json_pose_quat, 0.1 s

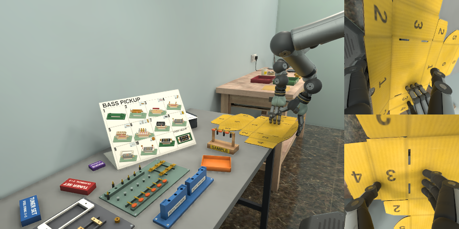R 474 -131 19, 0 1 -100, 1 100 1, 92, tips 0 -56 145, 23 54 146, 0 53 146, -23 53 146. L 396 47 58, 43 0 -90, 90 -1 43, 126, tips 0 76 145, 23 -76 146, 0 -76 146, -23 -77 145. Base. Camera 180 1351 516, 56 -77 -31, -81 -58 -4
{"right": {"position": [0.474, -0.131, 0.019], "rotation": [0.002, 0.005, 1.000, 0.004], "gripper": 0.092, "thumb": [0.000, -0.056, 0.145], "index": [0.023, 0.054, 0.146], "middle": [0.000, 0.053, 0.146], "ring": [-0.023, 0.053, 0.146]}, "left": {"position": [0.396, 0.047, 0.058], "rotation": [0.155, 0.693, 0.687, 0.154], "gripper": 0.126, "thumb": [0.000, 0.076, 0.145], "index": [0.023, -0.076, 0.146], "middle": [0.000, -0.076, 0.146], "ring": [-0.023, -0.077, 0.145]}, "base": [0.000, 0.000, 0.000]}

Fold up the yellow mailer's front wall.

{"right": {"position": [0.472, -0.133, 0.003], "rotation": [0.000, 0.004, 1.000, -0.017], "gripper": 0.096, "index": [0.023, 0.056, 0.147], "middle": [0.000, 0.057, 0.147], "ring": [-0.023, 0.056, 0.146]}, "left": {"position": [0.418, 0.045, 0.076], "rotation": [0.135, 0.694, 0.693, 0.136], "index": [0.023, -0.072, 0.147], "middle": [0.000, -0.072, 0.148], "ring": [-0.023, -0.071, 0.148]}}
